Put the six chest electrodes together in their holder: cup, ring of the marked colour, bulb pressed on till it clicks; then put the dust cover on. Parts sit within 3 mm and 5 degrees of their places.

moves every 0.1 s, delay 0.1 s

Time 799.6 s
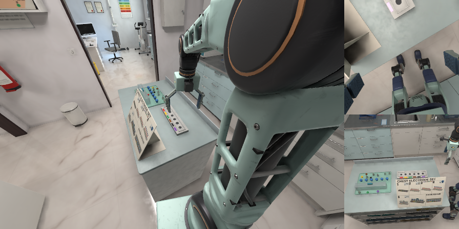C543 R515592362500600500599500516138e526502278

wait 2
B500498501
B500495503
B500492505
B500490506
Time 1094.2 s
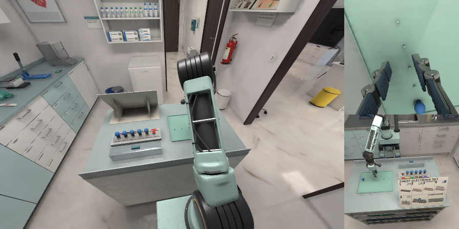C543 R540653401500600500484500599042e519534332

R551502511
R551503511
R550504511
R542505509e522518511
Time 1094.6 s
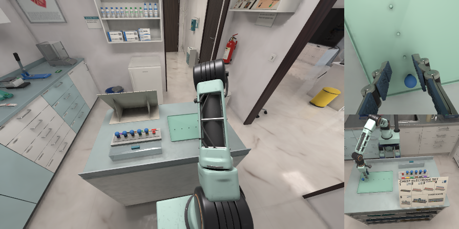C543 R562654406500600500484500599042e531540337

R530506507
R516505504
R507502501
hold
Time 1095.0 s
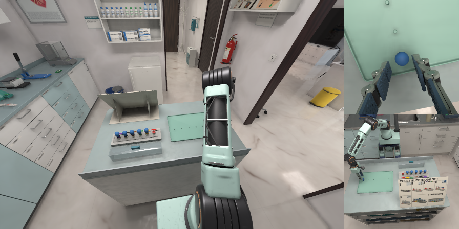C543 R576656409500600500484500599042e539546340

hold
R499502500
R499513500
R499525500
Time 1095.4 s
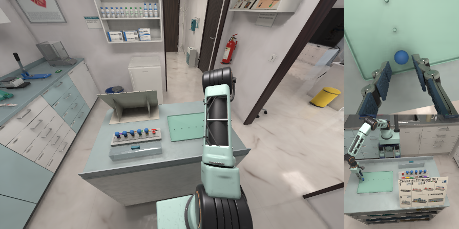C543 R577656409500600501484500599042e539546341

R500528501
R500522500
R500512500
hold
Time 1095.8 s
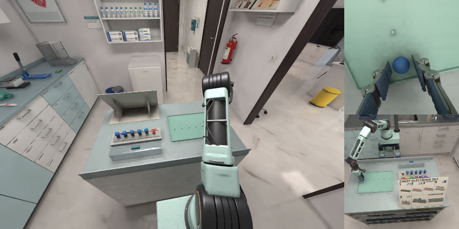C543 R576667409500600500484500599042e540552343

hold
R500499500500500500480
R500500500
hold
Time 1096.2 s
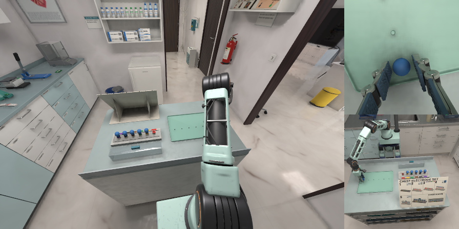C543 R576667409500600500484500599039e541552343

hold
hold
hold
R500498500
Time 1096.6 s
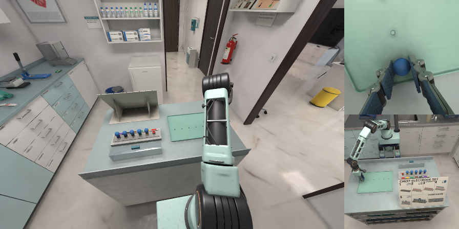C543 R576668409500600500484500599029e541552343

R500489500500500500490
R498481499
R485480497
R471483494e479482492
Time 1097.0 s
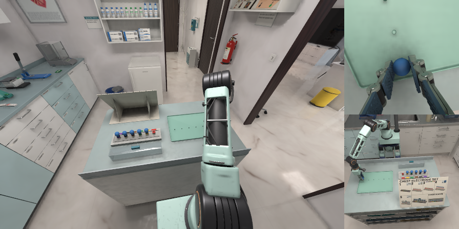C543 R575662409500600501484499599029e540549342

R459487491e472480491
R452490489e470481489
R451492489
R450492489
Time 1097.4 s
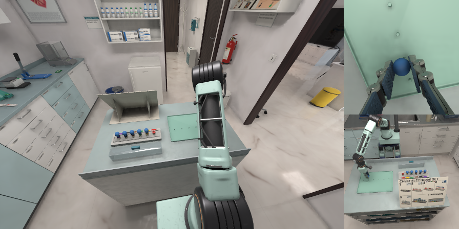C543 R557657405501600501484499599029e529541338

R449492489
R449492489
R450492489e473489486
R449492489e472490485
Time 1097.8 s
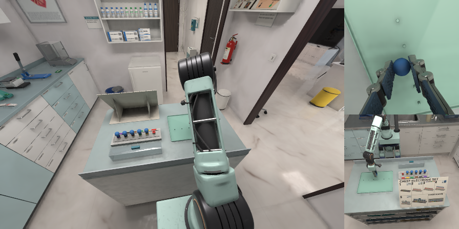C543 R535654400501600501484499599029e518534331

R449492489
R450493488
R450492489
R449492489
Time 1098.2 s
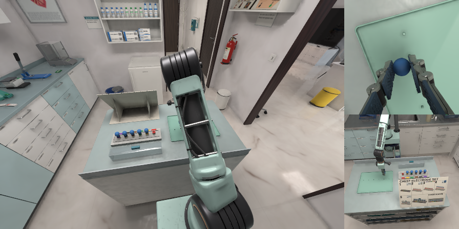C543 R513650394500600500484500599029e507530325

R449492489e477497485
R449493489
R449493489
R450493489
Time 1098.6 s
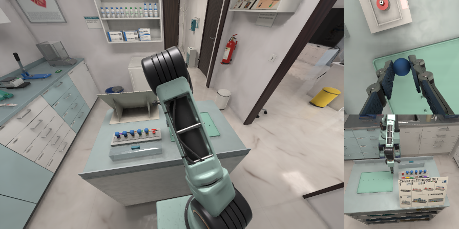C543 R491647390500600500484500599029e497528318

R450494489
R452497489e479504489
R464501491
R478504495
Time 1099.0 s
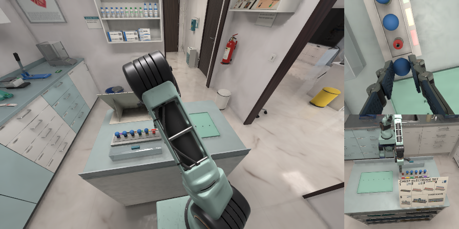C543 R470645384500600500484500599029e488529313

R491504499
R497502500
hold
hold
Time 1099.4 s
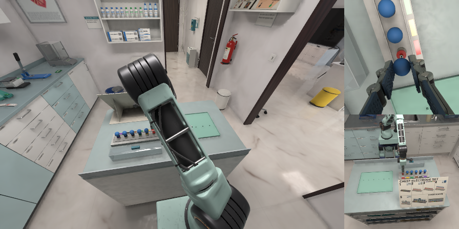C543 R466646384500600500484500599029e486530312

R501508499
R502515499
R501517500
R500514500
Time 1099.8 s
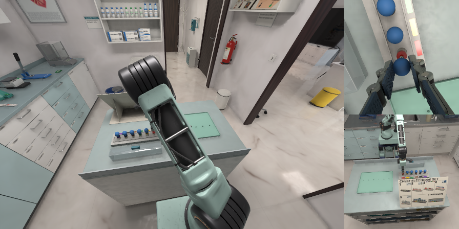C543 R466650383500600500484500599029e485531313

R500511500
R500508499
R500507500
R501508500
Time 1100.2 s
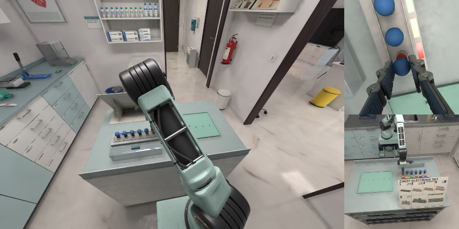C543 R466655383500600500484500599029e484533315

R500508500
R500507500
hold
hold
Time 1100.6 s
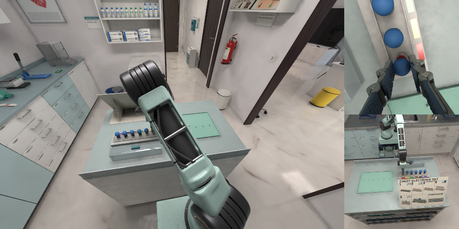C543 R466657384500600500484500599029e484534316

R500500500500500500500
hold
hold
hold
R500501500500500500514
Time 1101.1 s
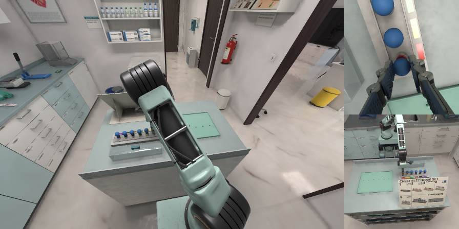C543 R466657383500600500484500599029e484534316

R500501500500500500513
hold
hold
R500496500
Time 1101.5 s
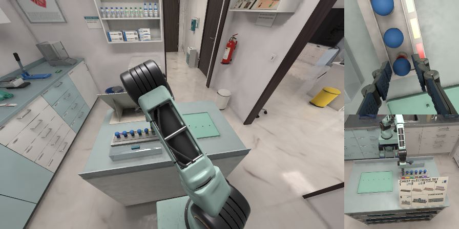C543 R466657383500600500484500599042e484534316

R500486500500500499500
R498475496
R493467488
R487467477500500500492
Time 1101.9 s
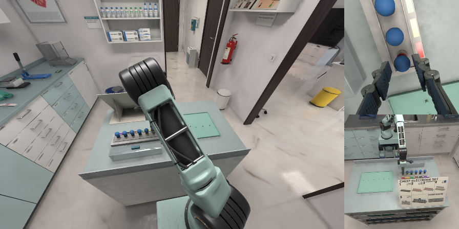C543 R466651383500600500484500599042e485532313

R479478465
R475492458
R474500456e492489472
R474502455
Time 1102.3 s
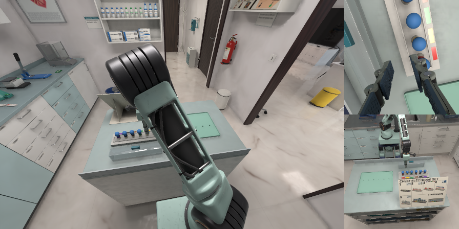C543 R458642369500600501484499599034e486523302

R473503455499499500500
R476504459
R483506470
R489506481
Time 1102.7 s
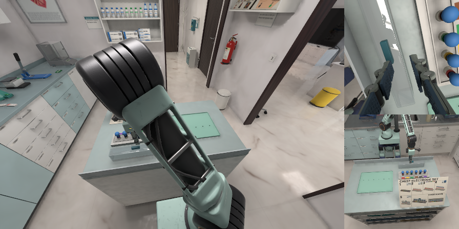C543 R447643350500600500483500599034e483520291

R495504492500500500500
hold
hold
R501507500
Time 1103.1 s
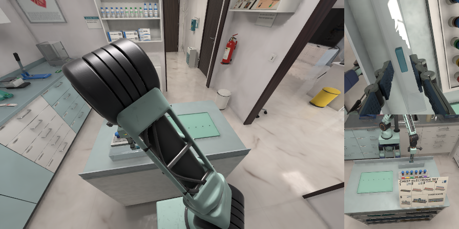C543 R444645345500600501483499599034e482519289

R500515500
R500516500
R500513500
R501507500
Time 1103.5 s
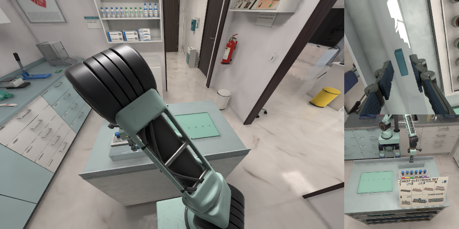C543 R444650345500600500483500599034e480521291

hold
hold
R500500500500499500466
hold
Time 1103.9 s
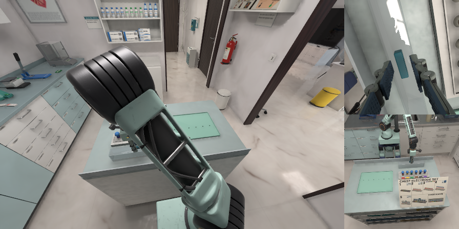C543 R444652345500600500483500599034e479522292

R500500500500500500500
hold
hold
hold
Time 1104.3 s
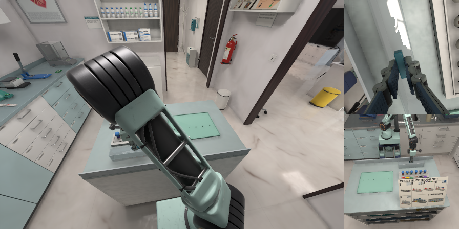C543 R444652345500600500483500599014e479522292

R499498500
R499489501
R499479503e505493492
R497470512
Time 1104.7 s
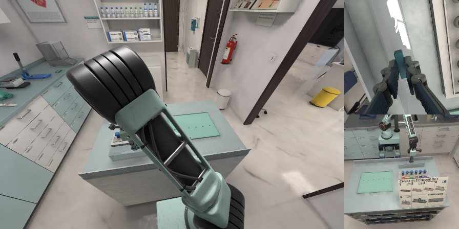C543 R444650345500600500483500599013e480521291

R493465523
R491467533
R490471538500501500500
R490475541
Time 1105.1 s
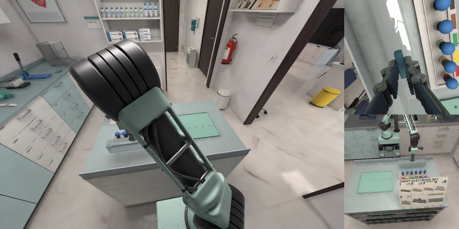C543 R441636354500600500483500598013e482520292

R489477541
R489481539
R490486535e492519519
R494496524
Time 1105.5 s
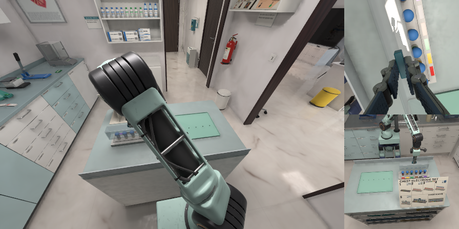C543 R437626371501600499484501599013e479527301

R497504512
R499504504
R499501501
hold
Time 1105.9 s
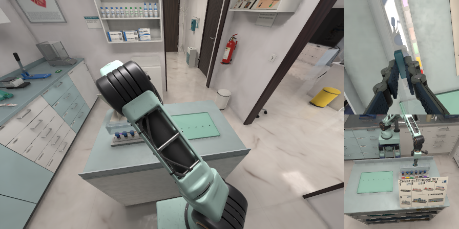C543 R435626378500600500484500599013e477532306

hold
R501510495502500501500
R502521492504500502500
R501528493506500503500
